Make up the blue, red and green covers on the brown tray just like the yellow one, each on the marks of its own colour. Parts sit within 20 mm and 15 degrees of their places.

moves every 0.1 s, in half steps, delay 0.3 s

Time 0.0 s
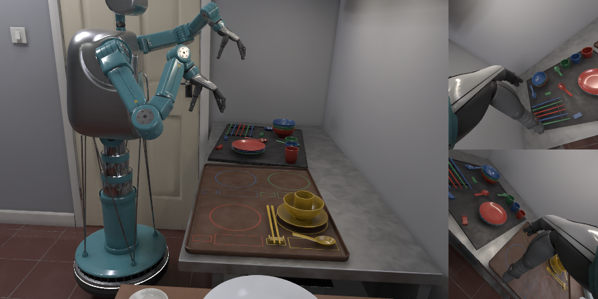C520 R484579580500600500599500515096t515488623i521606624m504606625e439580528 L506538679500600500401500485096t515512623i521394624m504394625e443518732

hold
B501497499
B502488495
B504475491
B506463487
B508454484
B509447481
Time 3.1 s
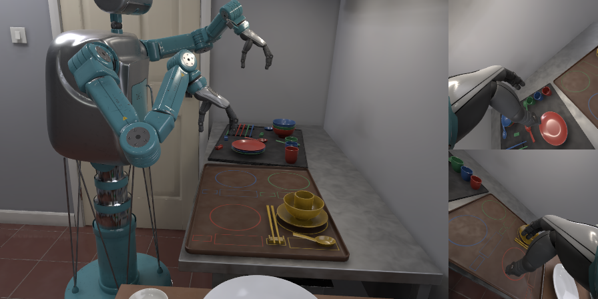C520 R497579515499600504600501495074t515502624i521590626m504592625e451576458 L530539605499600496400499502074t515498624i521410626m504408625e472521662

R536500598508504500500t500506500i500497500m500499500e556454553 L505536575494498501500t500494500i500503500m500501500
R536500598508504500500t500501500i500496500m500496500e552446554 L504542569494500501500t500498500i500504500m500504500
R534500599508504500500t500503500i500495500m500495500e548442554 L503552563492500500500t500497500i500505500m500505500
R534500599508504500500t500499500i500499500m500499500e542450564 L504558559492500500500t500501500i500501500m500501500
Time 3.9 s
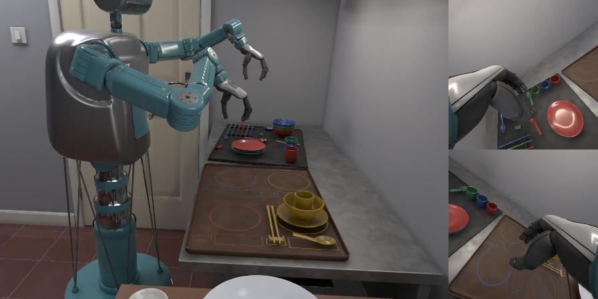C520 R512579557500599514599502488048t515515624i521578626m504579625e476558484 L532556634498599485400499501048t515485624i521422626m504421625e454532683

R536510600508504500500t500499500i500501500m500499500e504480585 L502578524494500501500t499500500i500499500m500501500
R534516599508504498500t500498500i500502500e499474584 L500580518494500501500t500501500i500498500
R530528594508504498500m500501500e498462577 L501576512494500499500m500499500
R528536582508504500500e492466572 L500568508494500499500
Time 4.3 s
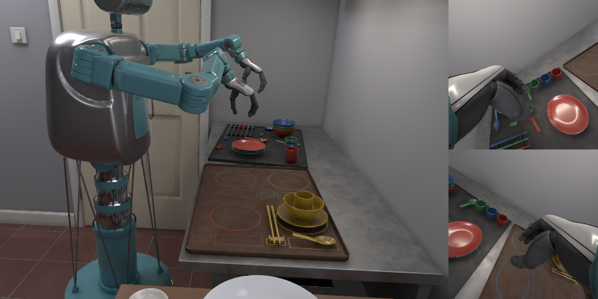C520 R520580579501598519599502484038t515521624i521573625m504576625e480550501 L532571641498598480400498501039t515480624i521427625m504425625e447537687

R520544559508504500500e490490554 L499558504494500501500
R513546536508502498500 L500546502496498501500
R506532515 L500526500
R501512504502500500500
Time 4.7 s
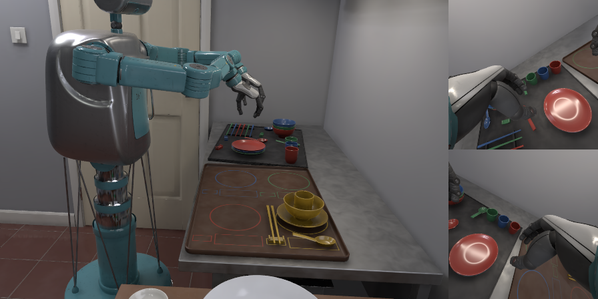C520 R526586597502597523598503481044t515517624i521576625m504576625e480543519 L532587644497597476400498501044t515482624i521424625m504424625e444542689

R500502500
hold
hold
hold
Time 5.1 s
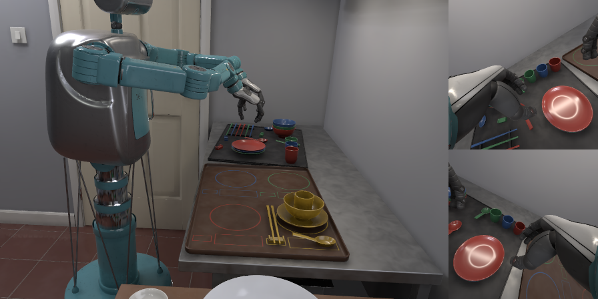C520 R528591601503597525598502480044t515517624i521576625m504576625e478545523 L532591644497597475400497500044t515483624i521424625m504424625e444544689

L500498500
R500498500e504504499 Le500504502
Re506508499 Le500510502
Re508512498 Le501514504
R500498500e510512498 Le501516504
Re510514498 L500498500e501520504
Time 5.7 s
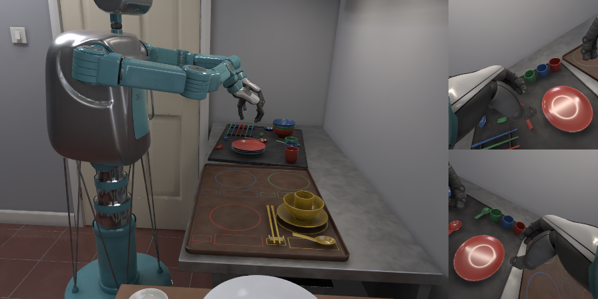C520 R528591601503597526598502480044t515517624i521576625m504576625e478545523 L532591644497597475400497500044t515483624i521424625m504424625e444544689

Re512516497 L500496500e503522503
R500498500e514518499 Le503524505
Re514520499 Le505528505
R500498500e514522499 Le505530505
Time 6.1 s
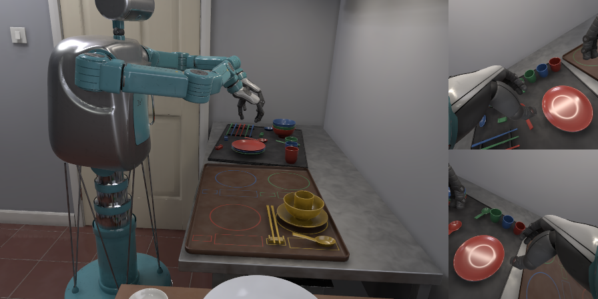C520 R528591601503597526598502480044t515517624i521576625m504576625e480548523 L532591644497597475400497500044t515483624i521424625m504424625e444548690

Re515522501 Le505530505
Re515522501 Le507532504
Re515522501 Le507532504
Re515522503 Le509532504
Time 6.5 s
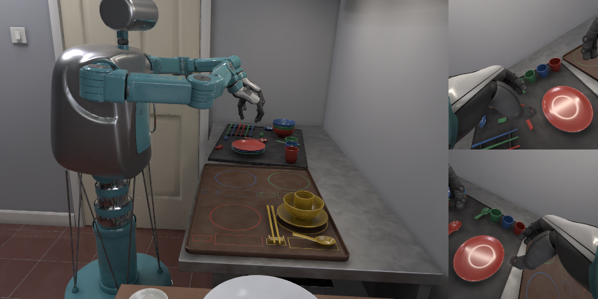C520 R528591601503597526598502480044t515517624i521576625m504576625e483553522 L532591644497597475400497500044t515483624i521424625m504424625e445553691

Re515522503 Le509534504
Re515522503 Le511534502
Re515522503 Le511532502
R500500500e515522505 L500500500e513534501
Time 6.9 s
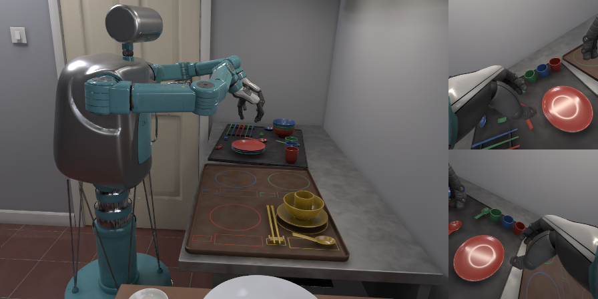C520 R527591601503597526598502480044t515517624i521576625m504576625e487559523 L532591644497597475400497500044t515483624i521424625m504424625e447562691

Re515524505 Le515536501
Re514522505 Le515534501
Re511518504 L500500500e513528501
Re509514504 L500500500e510524500
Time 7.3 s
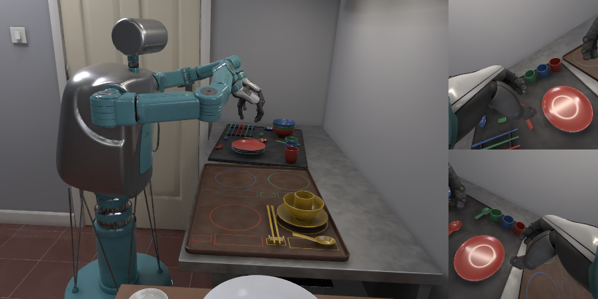C520 R527591601503597526598502480044t515517624i521576625m504576625e490562523 L532591644497597475400497500044t515483624i521424625m504424625e449567692

R500502500e507514504 L500502500e510520500
Re507512503 Le508516500
hold
R500502500e504506501 L502502500e506510501
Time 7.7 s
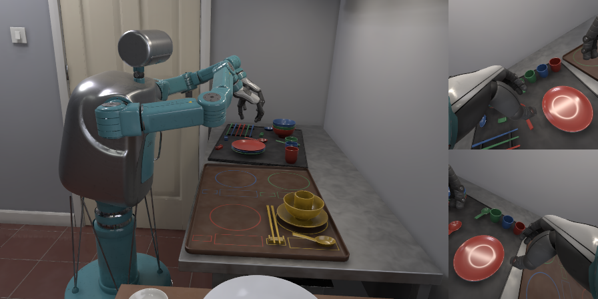C520 R528591601503597526598502480044t515517624i521576625m504576625e492566524 L532591644497597475400497500044t515483624i521424625m504424625e452574692

L500502500e506506499
Le502506500
hold
hold
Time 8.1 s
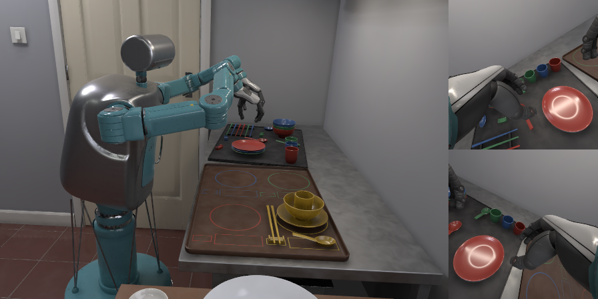C520 R527591601503597526598502480044t515517624i521576625m504576625e493568524 L532591644498597475400498500044t515483624i521424625m504424625e454576692

hold
hold
E501500
E516495
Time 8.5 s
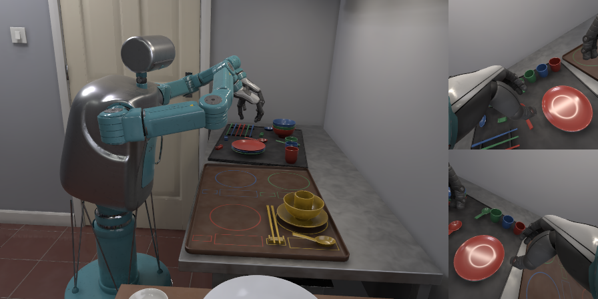C520 R527591601503597526598502480044t515517624i521576625m504576625e493568524 L532591644497597475400497500044t515483624i521424625m504424625e454577692

E543488
E568480
E576478
E561482
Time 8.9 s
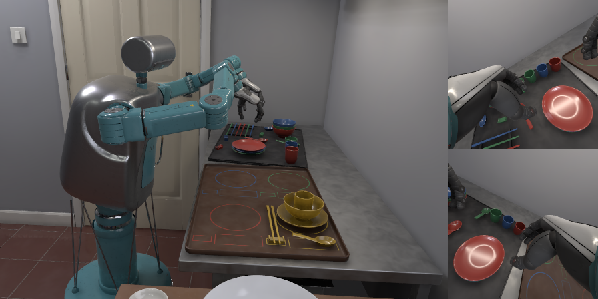C520 R528591601503597526598502480044t515517624i521576625m504576625e493568524 L532591644497597475400497500044t515483624i521424625m504424625e454577692

hold
hold
hold
hold
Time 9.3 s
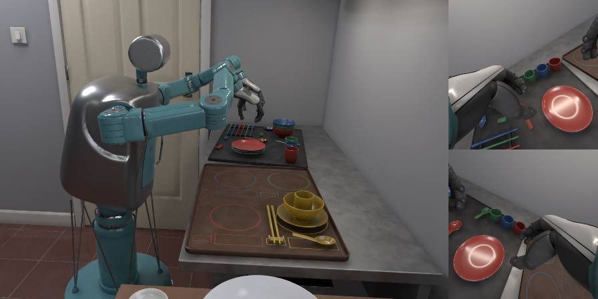C520 R528591601503597526598502480044t515517624i521576625m504576625e493568524 L532591644497597475400497500044t515483624i521424625m504424625e454577692

hold
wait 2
R500524502e503506494 L500522502
R500550502e505508491 L502548502
R502572502e505504480 L502572502
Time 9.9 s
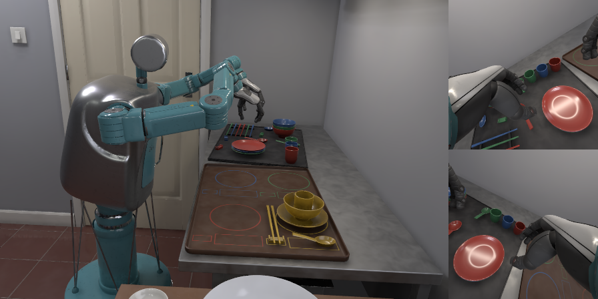C520 R528591601503597526598502480044t515517624i521576625m504576625e493568524 L532591644497597475400497500044t515483624i521424625m504424625e454577692

R500582500e504496482 L500584500498502500500
R500586500e504504486 L498586500
R500584500e504522497 L500584500
R500570500e502530496 L500570500
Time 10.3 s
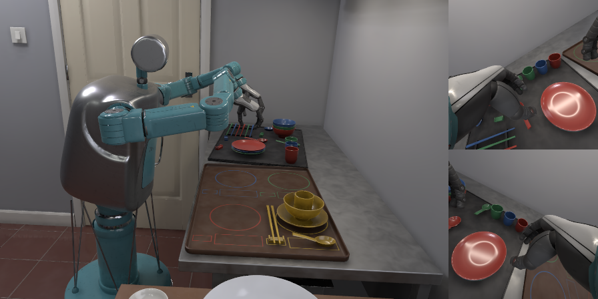C520 R528600601503597526598502480044t515517624i521576625m504576625e494569522 L532600644497597475400497500044t515483624i521424625m504424625e451579693

R500554498 L500554500
R500530498 L500530500
R500510500
hold
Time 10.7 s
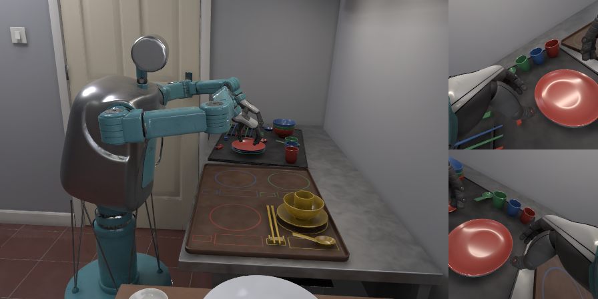C520 R528618601503597526598502480044t515517624i521576625m504576625e495573521 L532618644497597474400497501044t515483624i521424625m504424625e447582694

hold
R500500500
R500504500 L500502500
R500516500500502500500 L500516500
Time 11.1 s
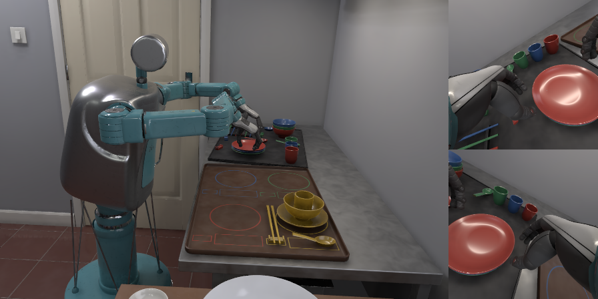C520 R528621601503597526598502480044t515517624i521576625m504576625e495575520 L532621644497597474400497501044t515483624i521424625m504424625e447582694

R498530500 L500530500
R500532500 L500534500
R500528502 L500528500
R501516506 L499516496
R501506510 L499504490
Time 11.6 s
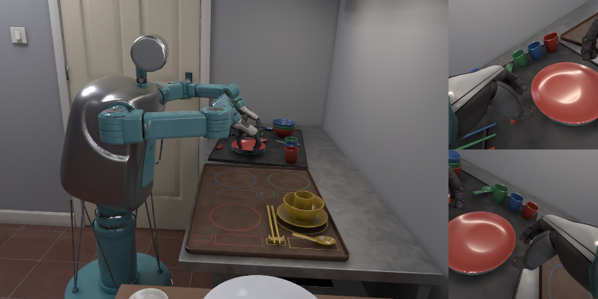C520 R527625601503597525598502479044t515517624i521576625m504576625e495577521 L532624644497596474400497501044t515483624i521424625m504424625e446583694

R500500512 L498500486
R500500512 L498500486
R500500512 L499500490
R501500510502500500500 L499500490500500500500
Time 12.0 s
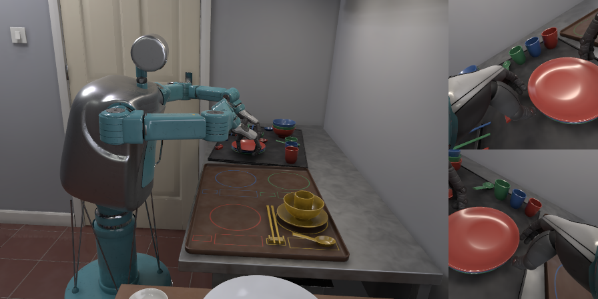C520 R528628602503597526598502479044t515517624i521576625m504576625e495579522 L532628643497597474400497501044t515483624i521424625m504424625e446584694

hold
R499500508t503500500
R499496508t504500500i502499500 L499496492t503500500i502501500
R499492508 L499492492t504500500
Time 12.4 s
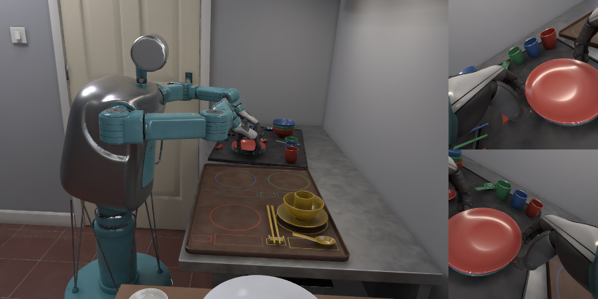C520 R528628604503597525598503479044t513517624i520577625m504576625e494579524 L532628642497597475400498500044t513483624i520423625m504424625e447584694

R497488506t505501501 L499488492
R497482506t506501501 L499482492t505500500
R497462506t506502501e499474504 L499464492t505500501
R499446506t507502500i501498500e499464506 L499448492t506500501i502502500
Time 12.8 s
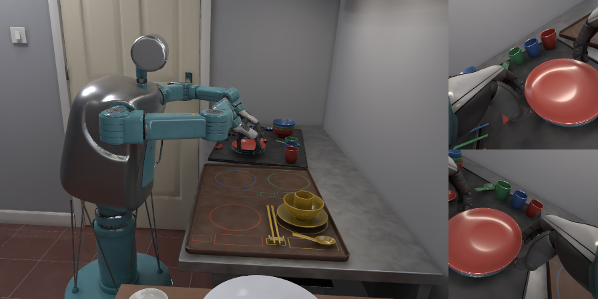C520 R528628604503597526598503479045t512516624i521577625m504576625e494579524 L532628642497597475400497500044t513483624i520423625m504424625e447584694

R499458506 L497460492
Rt507502500 Lt507499500
Li501503500
Rt508502500
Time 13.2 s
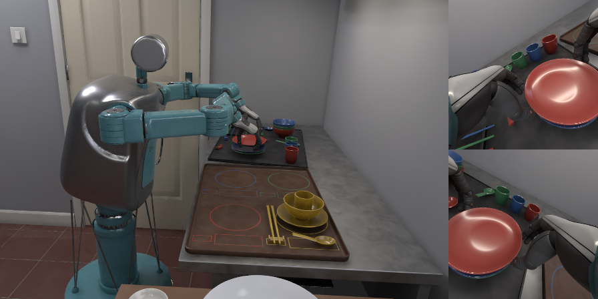C520 R528621604503597526598503479045t513516625i521577625m504576625e494575524 L532621642498597475400498500045t513483624i521423625m504424625e448583694

R497496508t508503500
R497492494t509503500i501497500 L497496477
R494488471502502500500 L496490455t507499500
R491486444 L493488429500504500500
R488488424500502500500t509503500 L492490408i501504500
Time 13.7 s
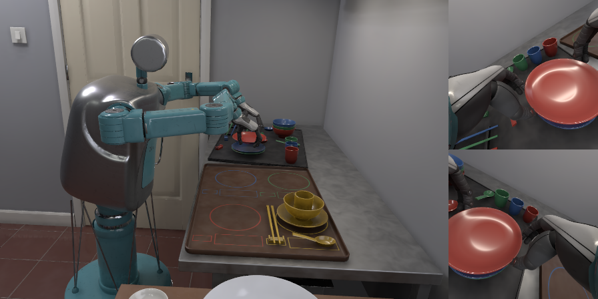C520 R528619604503597525598503479045t513517624i521577625m504576625e494574524 L532619642498597475400498500045t514483624i521423625m504424625e448583694

R487492414500504500500e511492417 L491494398498506502500e558510471
R487494412e505492414 L489496394e563508466
R485494411500504500500e499496411 L487496394498504500500t508498500i500504500
R485496409i501497499e495498413 L488498392498504500500
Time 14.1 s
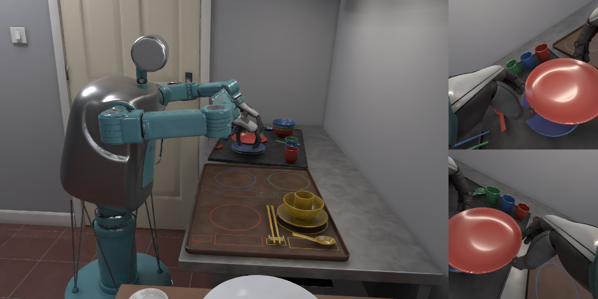C520 R526617592503597526597503478045t514517624i521577626m504576625e497573512 L531617630497597475400498501045t514483624i521423626m504424625e454584691

R485496409500504502500t509504499e489500412 L488500392498506502500
R487498410e483500413 L489500394i501503499
R487496412502504500500i501496500e477500412 L487498394500504500500i501503499
R485498409t509503500e471504416 L487498394500504500500t509498500
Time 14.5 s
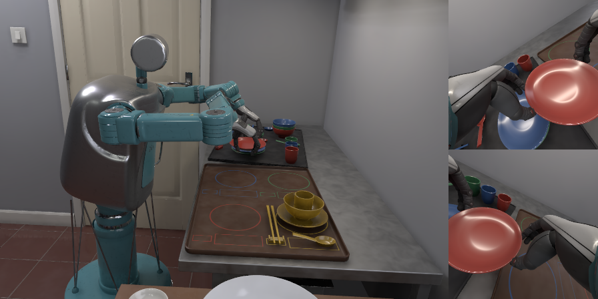C520 R523617572504597525597503475045t514517624i521577626m504576625e497572493 L529616610497597475400497504044t514483624i521424626m504424625e467586683

R487498410500504500500e465502413 L489498394498504500500
R487498412t509504500e458500418 L487500394498504500500
R485496411500502502500e450500417 L487500394498504500500t509497500
R485496409500504502500t510504500e442502416 L487498394498504500500
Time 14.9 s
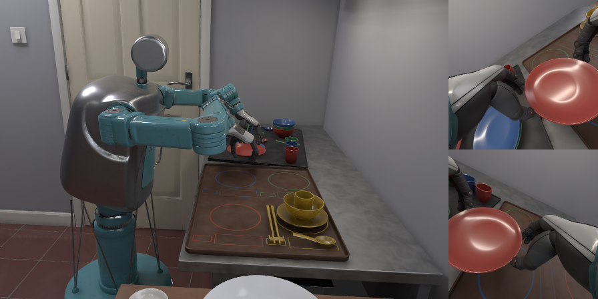C520 R521617552504597525596503473044t515517624i522577625m504576625e492573473 L528616590495597475400497506044t514483624i521424625m504424625e481588671

R487498410500504500500e436504421 L487498394498504502500
R487498412i500496499e427504424 L487498394498504500500
R487498412500502500500e422504430 L487500394498504500500t510497500
R487498412502504500500i500495500e416504435 L487500394498504500500
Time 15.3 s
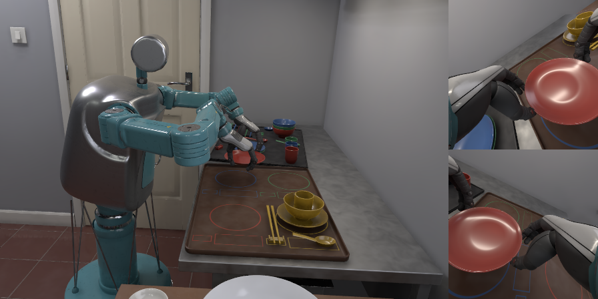C520 R518616532504597525595504470044t515517624i522577625m504576625e481573455 L526617569494597475400497509044t514483624i521424625m504424625e492589654

R487498412502504500500t509504500 L487500394498504500500i500503500
R485498411500504500500 L485498393498504500500
R485502411 L485500393498504500500
R487504412500502500500 L487504396498504500500e498486405
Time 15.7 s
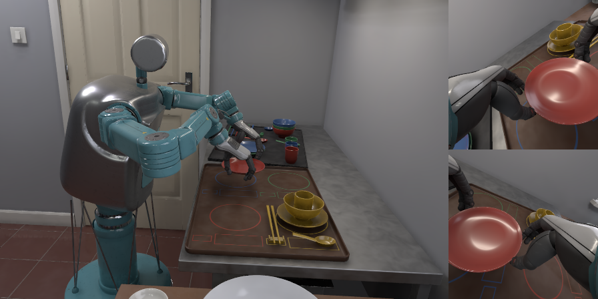C520 R515617512504597525595504468044t515517624i521577625m504576625e464574439 L524617549493597475401496511044t514482624i521424625m504424625e498588635

R487506412500504500500i500495499 L487508396498504500500t511498500e495464411
R487510412 L485510395498504500500e491448412
R487518414502504500500 L485516397e485448413
R488528418 L486526401498502500500e477474412
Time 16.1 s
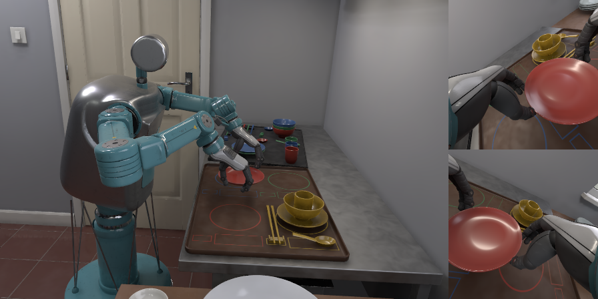C520 R512617489505597524594504466044t515517624i521577626m504576625e438576428 L522618526492597475401496515043t514482624i521424625m504424625e498584612

R490540434500502500500 L489538416496502499500e475506426
R493552459500502500500 L492550440496502499500e479524447
R496552481500502500500 L494552465498502500500i501502500e484534470
R498544498 L494544481t511499499i501501500e490534485
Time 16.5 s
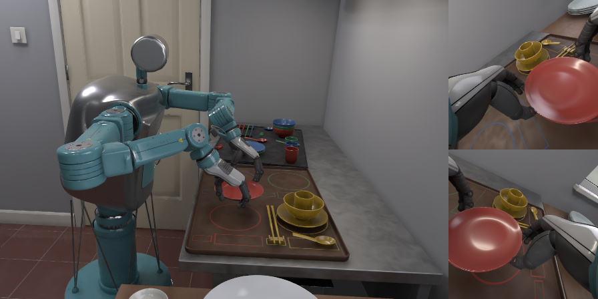C520 R510621472505597525593505464044t515517624i521576625m504576625e424577426 L520621509491597476401495516043t515482624i521425625m504424625e496578599

R499530506 L493530489
Rt508503500i501496500 Li500501500
Lt510499500
hold
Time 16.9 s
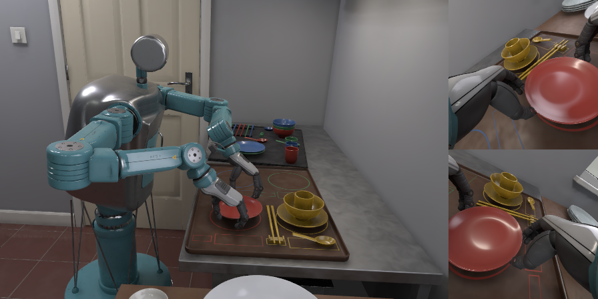C520 R509631465505597524593505463043t516518624i521576625m504576625e420577426 L520632502491597475402496518043t515482624i522425625m504424625e493584592

hold
R499498504t508501500i501498500m500502500 L496500498t510502500i500498500m500498500
R498498498t508500500 L499500504
R497498494t507500500 L501498508i500497500
